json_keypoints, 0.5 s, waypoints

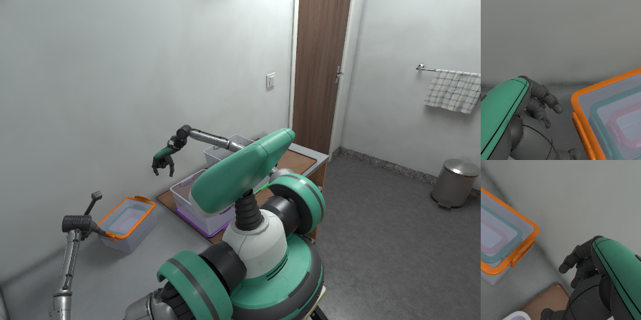R 669 -75 202, -10 20 -97, 84 55 3, 34, tips 15 13 124, 15 80 125, 6 44 74, -10 40 66, -21 39 59. L 607 266 151, 17 -39 -90, -91 -41 1, 33, tips 15 -13 125, 15 -80 125, 6 -44 74, -10 -40 66, -21 -39 60. Base. Camera -279 349 866, 61 -58 -54, -72 -69 -6
{"right": {"points": [681.2, -99.6, 318.9, 646.7, -89.9, 201.3, 691.7, -60.6, 202.8], "thumb": [15.3, 13.2, 124.4], "index": [14.9, 80.4, 125.4], "middle": [6.3, 43.6, 74.2], "ring": [-9.9, 40.3, 66.0], "little": [-21.0, 38.6, 59.4]}, "left": {"points": [586.9, 312.9, 260.1, 582.5, 255.1, 151.7, 631.3, 276.7, 151.3], "thumb": [15.4, -13.3, 124.5], "index": [15.4, -79.8, 125.4], "middle": [6.3, -43.6, 74.1], "ring": [-9.9, -40.1, 66.2], "little": [-21.4, -39.2, 59.7]}, "base": [0.0, 0.0, 0.000]}

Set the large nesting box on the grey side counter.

{"right": {"points": [616.9, -180.2, 314.1, 598.0, -198.4, 194.0, 636.8, -161.2, 194.3], "thumb": [15.5, 13.0, 124.2], "index": [14.8, 80.3, 125.5], "middle": [5.5, 43.6, 74.4], "ring": [-9.3, 40.5, 66.1], "little": [-20.7, 38.5, 59.3]}, "left": {"points": [586.8, 313.0, 260.0, 582.3, 255.2, 151.6, 631.4, 277.0, 151.2], "thumb": [15.7, -13.0, 124.5], "index": [15.4, -80.0, 125.4], "middle": [6.3, -43.8, 74.9], "ring": [-9.8, -40.2, 66.8], "little": [-20.7, -39.3, 59.7]}, "base": [0.0, -0.2, -0.001]}
